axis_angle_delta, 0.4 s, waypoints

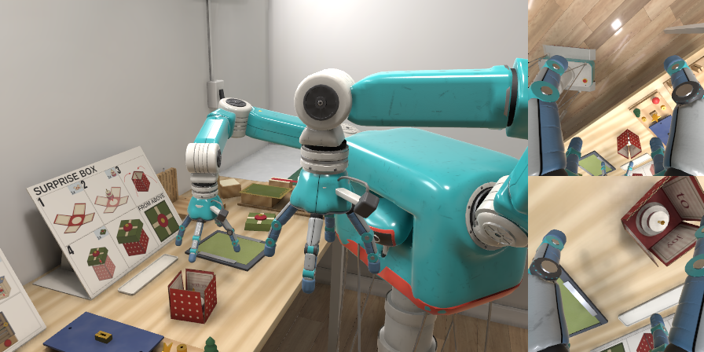R 472 -176 124, 1 1 -100, 83 -56 0, 126, tips 0 -73 123, 96 0 108, 0 72 123, -96 0 108. L 425 291 318, 1 1 -100, 64 77 1, 126, tips 0 70 123, 71 0 123, 0 -71 123, -71 0 123. Base. Camera 689 767 613, -34 -89 -31, -93 36 -1

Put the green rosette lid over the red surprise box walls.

right position: -9.1 -11.5 0.5; rotation: -0.08 0.11 0.99 2.2; thumb: 0.0 -0.1 0.0; index: 0.0 0.0 0.0; middle: 0.0 0.0 0.0; ring: 0.0 0.0 0.0
left position: 0.0 0.0 0.0; thumb: 0.0 0.0 0.0; index: 0.0 0.0 0.0; middle: 0.0 0.1 0.0; ring: 0.0 0.0 0.0
base: 0.0 0.0 0.0
